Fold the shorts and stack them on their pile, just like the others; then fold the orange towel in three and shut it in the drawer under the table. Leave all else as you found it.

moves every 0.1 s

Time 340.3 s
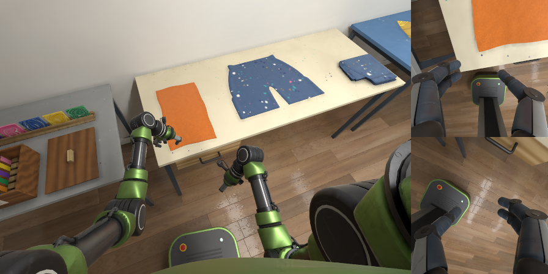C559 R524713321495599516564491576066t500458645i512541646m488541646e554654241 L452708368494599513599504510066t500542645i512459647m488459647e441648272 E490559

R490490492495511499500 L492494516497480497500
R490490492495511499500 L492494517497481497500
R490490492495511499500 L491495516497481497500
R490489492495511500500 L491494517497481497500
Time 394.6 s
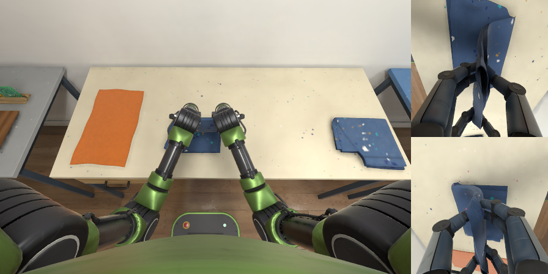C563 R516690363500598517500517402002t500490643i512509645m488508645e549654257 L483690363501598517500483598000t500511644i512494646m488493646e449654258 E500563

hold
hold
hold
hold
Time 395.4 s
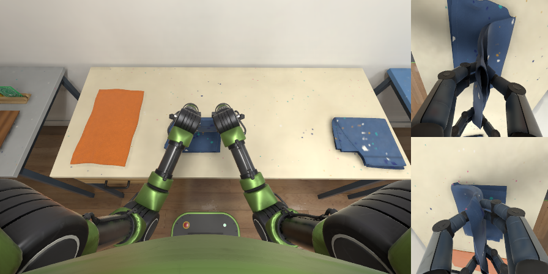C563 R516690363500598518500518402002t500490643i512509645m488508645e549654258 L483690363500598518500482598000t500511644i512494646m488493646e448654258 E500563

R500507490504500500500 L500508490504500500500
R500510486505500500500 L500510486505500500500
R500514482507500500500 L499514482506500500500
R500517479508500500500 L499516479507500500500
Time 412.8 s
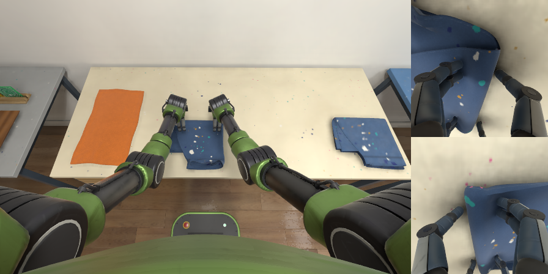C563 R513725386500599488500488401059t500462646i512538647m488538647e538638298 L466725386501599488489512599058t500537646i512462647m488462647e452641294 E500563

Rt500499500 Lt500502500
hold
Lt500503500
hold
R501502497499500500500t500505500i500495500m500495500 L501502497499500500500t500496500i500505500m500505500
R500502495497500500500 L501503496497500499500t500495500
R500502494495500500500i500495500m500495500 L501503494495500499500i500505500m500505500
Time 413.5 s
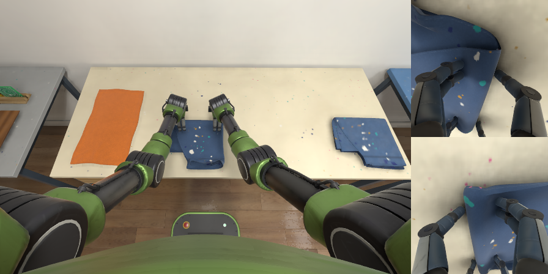C563 R513725386500599487500487401054t500465645i512536647m488536647e538638298 L466725386501599487489513599055t500536645i512464647m488464647e452641295 E500563

R500503494495500500500t500505500i500495500m500495500 L500503493495500499500t500495500i500505500m500505500
R501503493496500500500t500505500i500495500m500495500 L500503493495500500500i500505500m500505500
R501503493496500500500i500495500m500494500 L500504493496500500500t500495501i500505500m500506500
R501503492496500500500t500505500i500495500m500494500 L500504492496500500500i500506500m500506500
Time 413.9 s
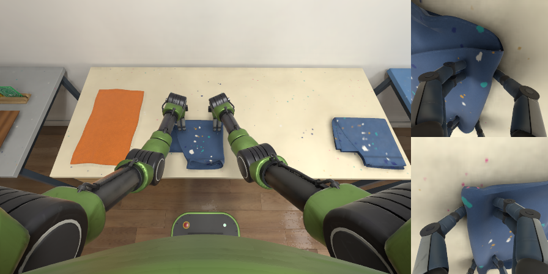C563 R513725385500599484500484401046t500469645i512531647m488531647e538637299 L466725385502599483490517598047t500532645i512468647m488468647e453640296 E500563

R501503493495500500500i500495500m500494500 L501504492495500500500t500496501i500506500m500506500
R501503493494500500500t500504501i500495500m500494500 L500504491494500499500t500495500i500506500m500506500
R501503493494500500500t500504501i500495500m500494500 L501504492494500499500t500495500i500506500m500506500
R501504493494500500500t500504501i500495500m500494500 L500505492494500499500t500495500i500506500m500506500
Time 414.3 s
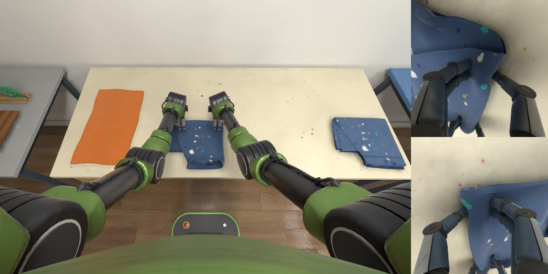C563 R513725384500598479500479402035t500473646i512525647m488525647e537636301 L467725384503598479490521597035t500526645i512475647m488475647e453639297 E500563

R501504492495500500500t500505500i500494500m500494500 L500504492494500500500t500495500i500506499m500506499
R501504491t500505500i500494500m500494500 L500504491t500495500i500506499m500507499
R501503491t500505500i500494500m500493499 L500503491t500496500i500506499m500507499
R501503491t500505500i500494499m500493499 L500503491t500496501i500506500
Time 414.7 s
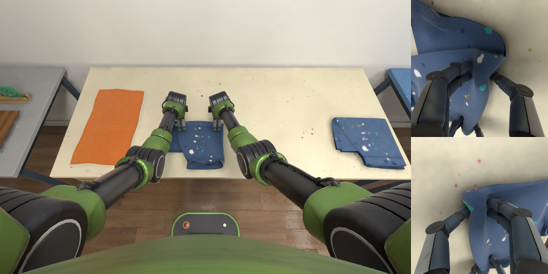C563 R513725382499597476500476403025t500478645i512520647m488520647e537636301 L467725382503597476490525596025t500522645i512480647m488480647e453639298 E500563

R501502491t500505500i500494499m500493499 L500502492t500496501m500506500
Rt500505500i500494500m500494500 L500502493t500495500i500505500
R501502494t500505500i500495500m500494500 L500503494t500497500i500506500m500506500
Rt500501500i500495500m500494500 L500503495t500499499i500506499m500506499
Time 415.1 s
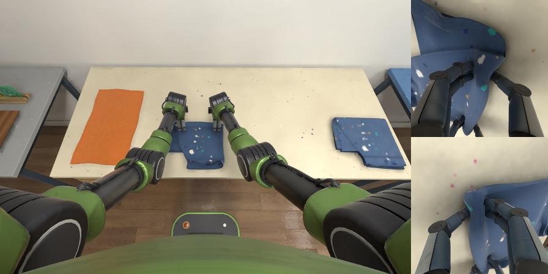C563 R513725381499597475500475403018t500480646i512515647m488516648e537637300 L467725381503597475490525596021t500521646i512483647m488483647e453640297 E500563

Ri500494499m500493499 Li500507499m500507499
Ri500494499m500492499 Li500507499m500507499
R501502497499500499500i500494499m500497499 Li500507499m500502499
Ri500494500 Lt500498499i500502499m500502499
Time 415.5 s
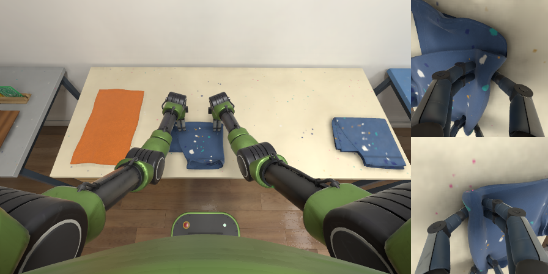C563 R513725381500597475500475403017t500478646i512512647m488513648e537637300 L467725381503597475490525596021t500523646i512485648m488485647e453640297 E500563

Ri500494500 Lt500486496i500511496m500511496
Ri500493499 Lt500475489i500519491m500520492
Rt500507498i500493497m500494498 Lt500468484i500526487m500526488
Rt500519492i500484492m500485493
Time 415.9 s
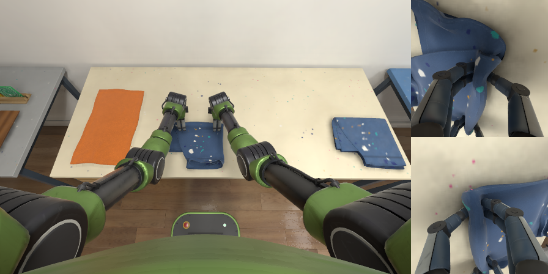C563 R513725381500597475500475403017t500479646i512511648m488513647e537636300 L467725381503597474490526596008t500513642i512488646m488488646e453639297 E500563

Rt500529485i500476487m500477489 Lt500478489
Rt500530483i500475486m500475487
R501502499500500500500t500527486m500476489
Rt500525487m500477489
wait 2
R502499499 L499500498
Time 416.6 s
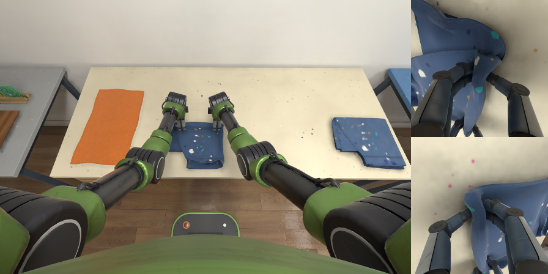C563 R513725380500597474500474403007t500485643i512508646m488510645e537636301 L467725381503597474490526596007t500512641i512488646m488488646e453639297 E500563

R501496499501500500500 L499497498
R501491498i500477488 L500492498501500500500
R501486497502500500500 L500486497502500500500t500479489
R501480496 L500480496
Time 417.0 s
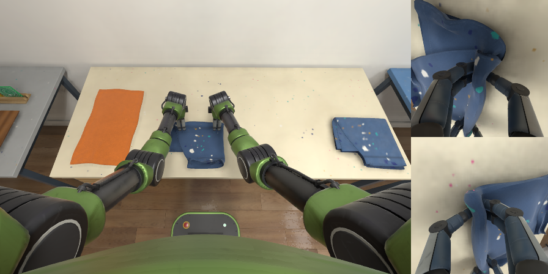C563 R513722380500597475500475403005t500486643i512508646m488509645e538638297 L467723380503597475490525596006t500512642i512489646m488488646e452641294 E500563

R501477494503500500500 L500476495502500501500m500523489
R500474494 L500474494503500501500
R500475493503500500500 L500475494
R500475493503500500500 L500476493503500500500
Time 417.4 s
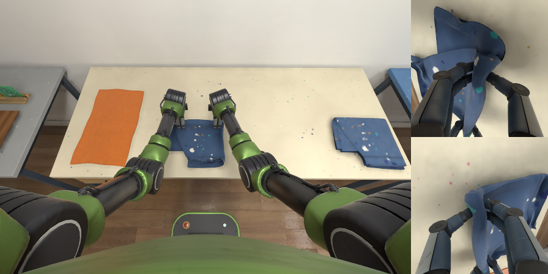C563 R513714378500598478500478402005t500486643i512508646m488509645e539642292 L467715379502598478490522597006t500512642i512489646m488489646e452644289 E500563

R500477491503500500500 L500477492503500500500
R501477490503500500500 L500477490503500500500i500523489
R501478488503500500500 L499477488503500501500
R501478487503500500500 L499478487503500501500
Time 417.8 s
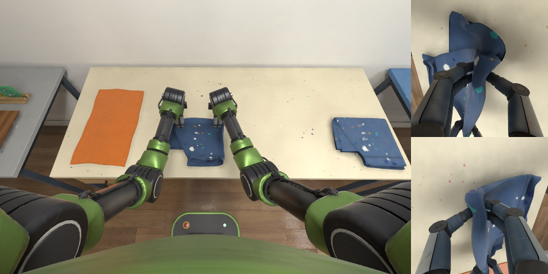C563 R513707375500598482500482402005t500486643i512508646m488509645e541645286 L467707376502598481490519598006t500512642i512489646m488489646e451646284 E500563

R500479486503500500500 L500479486503500501500
R500482487503500500500 L500481486503500500500
R500484488 L500484487
R500488490502500500500 L500488490502500500500
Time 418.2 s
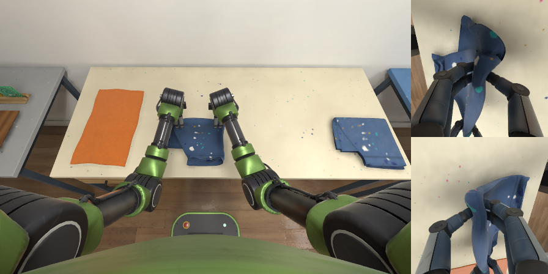C563 R513701372500599485500485401005t500486643i512508646m488509645e542647281 L467701372502599485490515598006t500512642i512489646m488489646e450649278 E500563

R500491492 L500492492
L500495495
hold
hold
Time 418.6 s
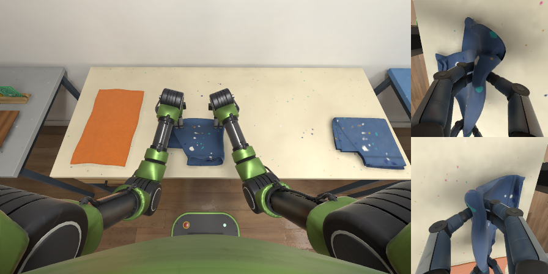C563 R513699370500599486500486401005t500486643i512508646m488509645e542648279 L467699370502599486490514598006t500512642i512489646m488489646e450649276 E500563

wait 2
R501496496 L500497497
R501493494 L500494495
R500490490501500500500 L500490491501500500500
R500487487 L500487488
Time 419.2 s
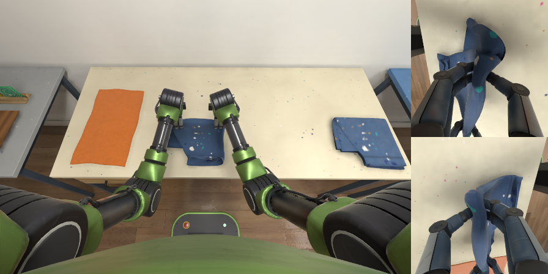C563 R513697368500599486500486401005t500486643i512508646m488509645e543648277 L467697369502599486490514599006t500512642i512489646m488489646e450650275 E500563

R500483483502501499500 L500483484502500500500
R501480481 L500480481
R500478479502501500500 L499478479502500501500
R500478478 L499478478
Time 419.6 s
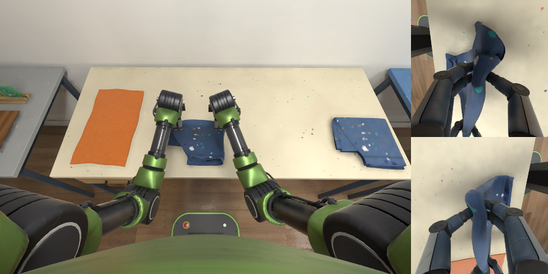C563 R513691363500599488499488401005t500486643i512508646m488509645e544650273 L467691363502599488490512599006t500512642i512489646m488489646e449651270 E500563

R500477477501500500500 L500478478501500501500
R501478477501500500500 L500478478501500500500
R501478477 L500478477501500500500
R500478476501501500500 L500478477501500500500
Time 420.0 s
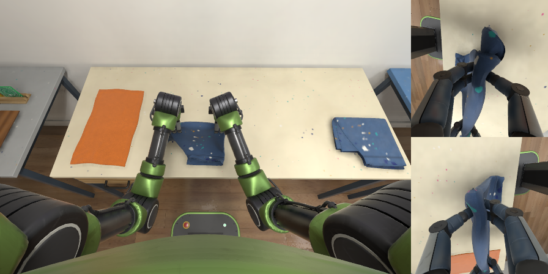C563 R513684355500599490499490401005t500486643i512508646m488509645e545652267 L467684356501599490490510599006t500512642i512489646m488489646e448653264 E500563

R500477476 L500478476501500500500
R500478476501501500500 L500478476
R500478476 L499478475
R500478475 L500478475501500500500
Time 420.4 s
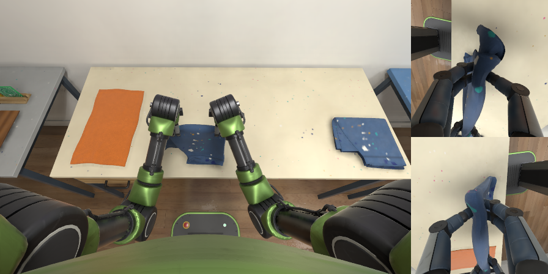C563 R513676348499600491498491400005t500486643i512508646m488509645e547653263 L467677349501600491490509599006t500512642i512489646m488489646e447653259 E500563

R500478475 L500478475
R501478475 L500478474
R501478474500501500500 L500478474
R500478473 L500478473
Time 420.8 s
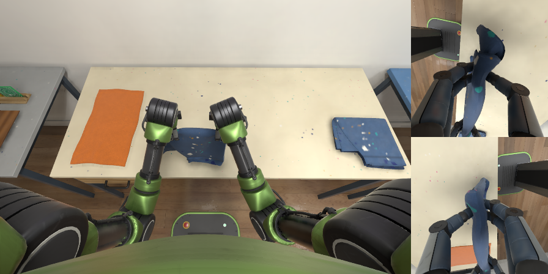C563 R513669340499600492498492400005t500486643i512508646m488509645e548653259 L467670340501600492490508599006t500512642i512489646m488489646e446654255 E500563

R500478473 L500478473
R500479473 L500478473
R500481476 L499480475
R500484479 L500482478
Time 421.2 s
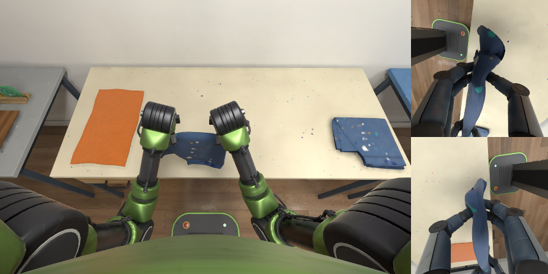C563 R513662331499600492497492400005t500486643i512508646m488509645e549654256 L467662332501600492490508599006t500512642i512489646m488489646e445654251 E500563

R500487484 L500486483
R501490487 L500490487
L500494492
R501497495500501499500
